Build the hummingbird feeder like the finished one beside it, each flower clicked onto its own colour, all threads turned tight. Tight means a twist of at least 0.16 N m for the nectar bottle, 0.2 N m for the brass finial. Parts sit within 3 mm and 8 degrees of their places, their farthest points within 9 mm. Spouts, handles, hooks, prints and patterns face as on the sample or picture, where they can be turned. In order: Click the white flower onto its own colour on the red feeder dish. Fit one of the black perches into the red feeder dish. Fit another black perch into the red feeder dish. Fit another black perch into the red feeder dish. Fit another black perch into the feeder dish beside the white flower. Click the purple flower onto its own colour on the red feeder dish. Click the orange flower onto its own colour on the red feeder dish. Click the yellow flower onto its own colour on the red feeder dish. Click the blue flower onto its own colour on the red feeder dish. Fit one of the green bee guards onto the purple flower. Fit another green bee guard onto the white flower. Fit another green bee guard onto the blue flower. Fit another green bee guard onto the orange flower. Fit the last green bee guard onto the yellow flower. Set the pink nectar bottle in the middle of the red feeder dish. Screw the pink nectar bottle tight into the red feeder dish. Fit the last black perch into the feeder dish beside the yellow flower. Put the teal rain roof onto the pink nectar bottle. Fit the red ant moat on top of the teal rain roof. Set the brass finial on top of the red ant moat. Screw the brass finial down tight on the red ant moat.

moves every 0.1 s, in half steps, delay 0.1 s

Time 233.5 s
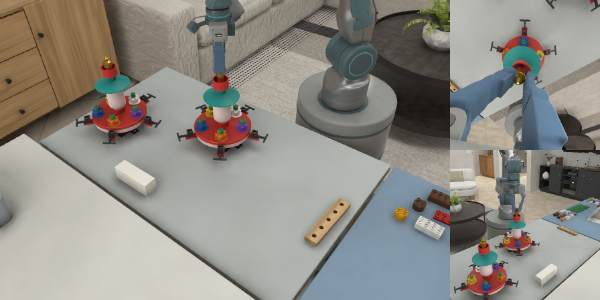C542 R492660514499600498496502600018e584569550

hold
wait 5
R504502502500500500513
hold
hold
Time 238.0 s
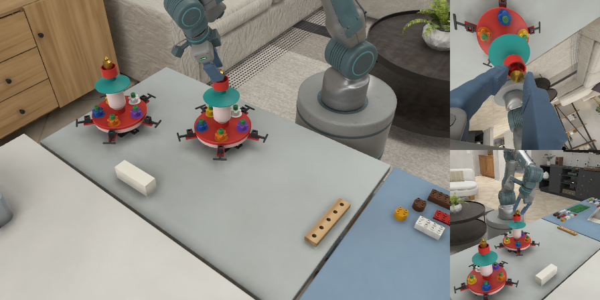C542 R491658514526587541490460591032e560578535

R507512505
R505508503
R504506502
R504502502500500500468
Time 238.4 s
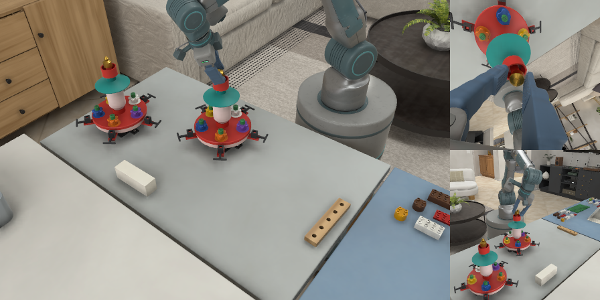C542 R492661515526587541490460591032e561578536

hold
R503500500
hold
hold
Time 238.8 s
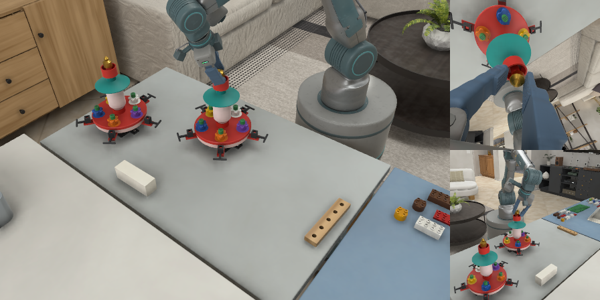C542 R492661515526587541490460591028e561578536

hold
hold
R503498500
R503494500
R501492499
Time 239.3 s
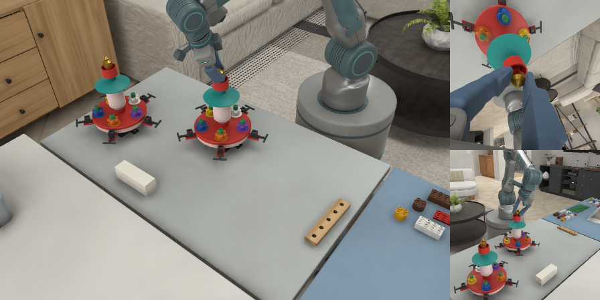C542 R492661515526587541490460591024e561578535

R500492497
R501494499493500504500
R504498502485500510500
R505500506475500517500
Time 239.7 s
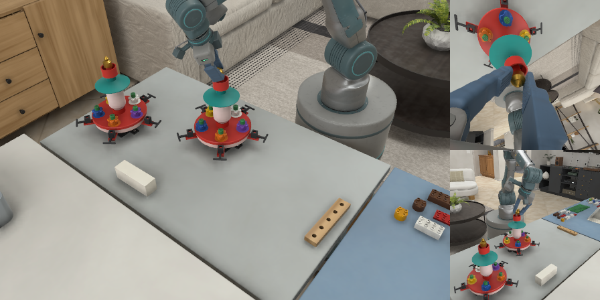C542 R492660514524589538491463592024e561578536

R507502505468502521500
R505502503465502523500
R504502502463500525500
R504500502468500521500
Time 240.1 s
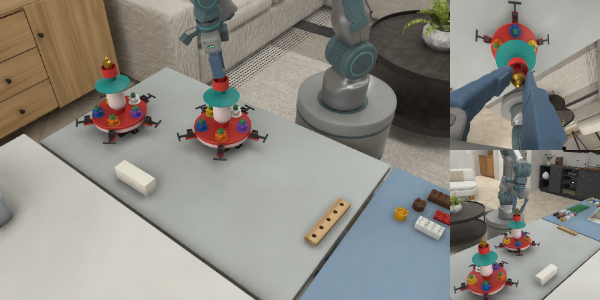C542 R492660514511598516496484599024e573572544

R504500504476500516500
R503500503487500509500
R501500501493500504500
hold
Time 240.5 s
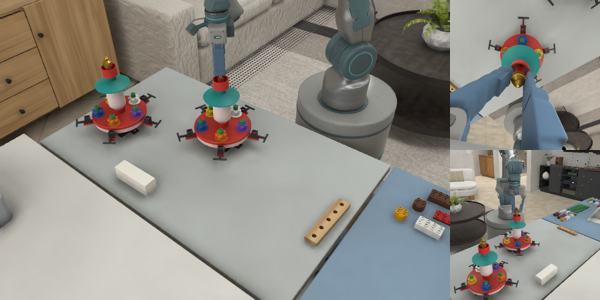C542 R493660515501600500497500600024e582570550

R504502502499500501500
hold
hold
R503500503
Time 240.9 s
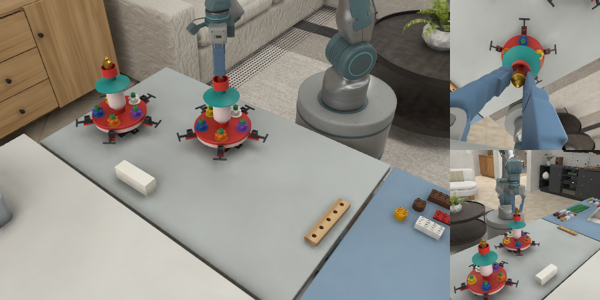C542 R492661515500600499497501600024e583570550

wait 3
R503504503
R503508503
R503510503
R504510502
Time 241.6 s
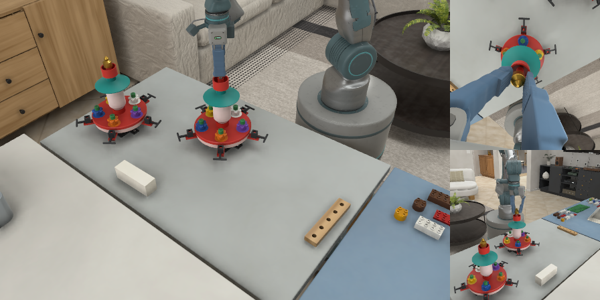C542 R492661515500600499497501600024e583570550

R503514500
R503514500
R504502499
R503502500
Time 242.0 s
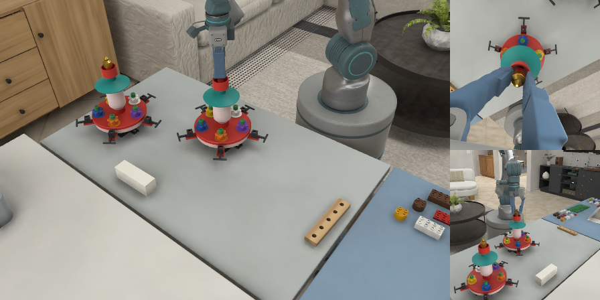C542 R493663515500600499497501600024e582570550

hold
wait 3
R507500499503534500500
R511500498503572500500
R514500495500596500500
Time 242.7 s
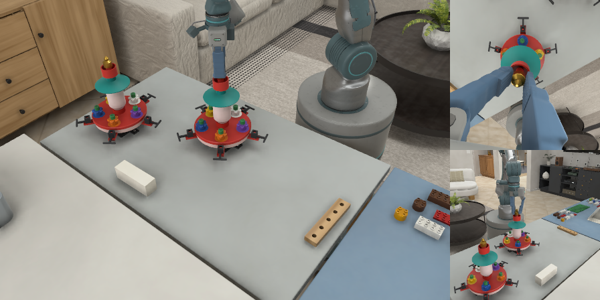C542 R493663515501600499506501600024e583570550

R515500492500608500500
R513500491499614499500
R512500487499614499500
R509500486499614499500
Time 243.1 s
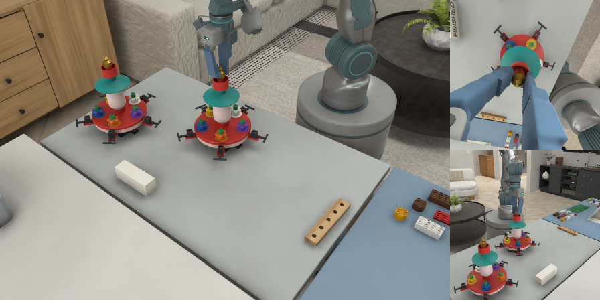C542 R495663514500600500573500568024e584569550

R507500483499614499500
R504500483497614500500
R501500483497614500500
R498500483497614500500
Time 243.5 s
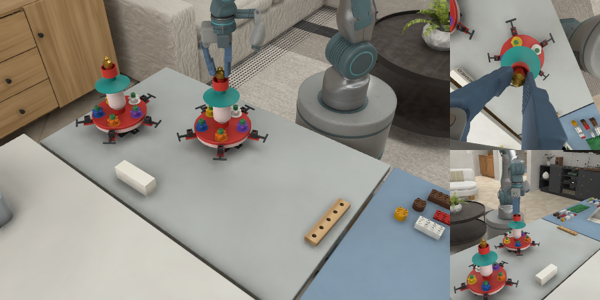C542 R496663512500600501600500491024e584569550

R494502484496614501500
R492502485496614501500
R489502488496614501500
R488502492496616501500
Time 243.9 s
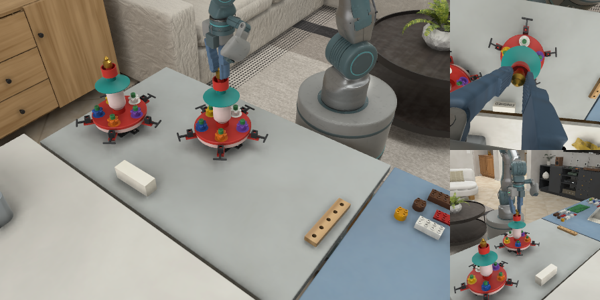C542 R495663510500600501559501419024e583570549

R486502493497616503500
R486502496497614503500
R487502501497614503500
R487504503497614503500
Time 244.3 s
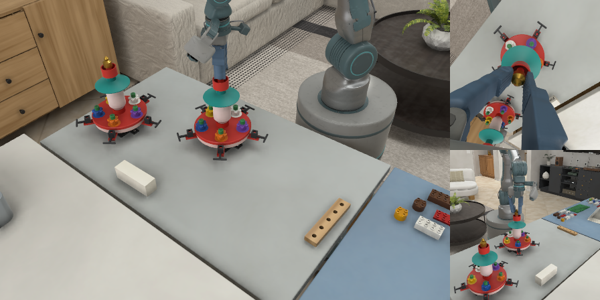C542 R493663509501600501479501402024e580570548

R490504506499614501500
R491504508499614501500
R494506511498616504500
R496506511498616504500
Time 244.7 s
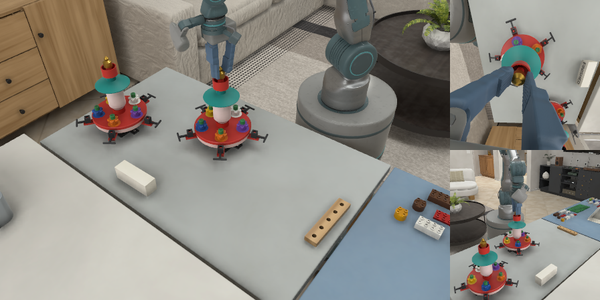C542 R491662510502600500413502450023e578571548

R498506513500616503500
R502508514500616503500
R505508512500614503500
R506508510501604501500
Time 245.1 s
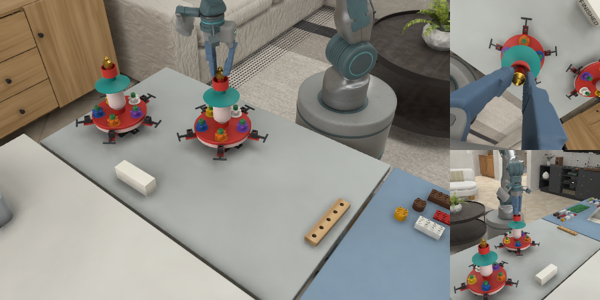C542 R490662512501600499405502532022e579570548

R508508509501586501500
R507508505501552501500
R504510502501520501500
hold
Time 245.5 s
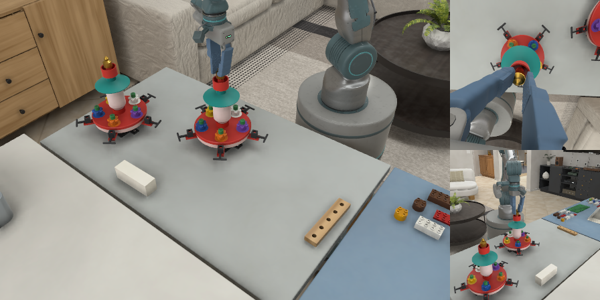C542 R491662514501600499440502580020e581570549

hold
R503502500500500500500
hold
hold
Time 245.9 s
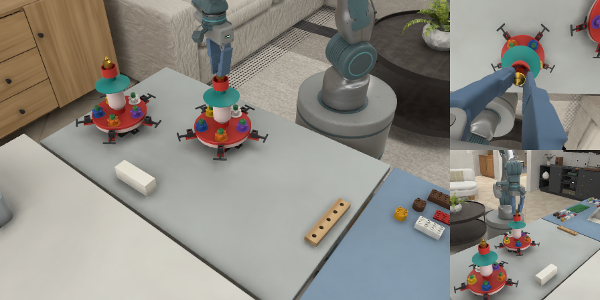C542 R491662514501600498442502581020e580570549

hold
R506502500
R506502500500500500500
hold
hold
R506502500500500500516
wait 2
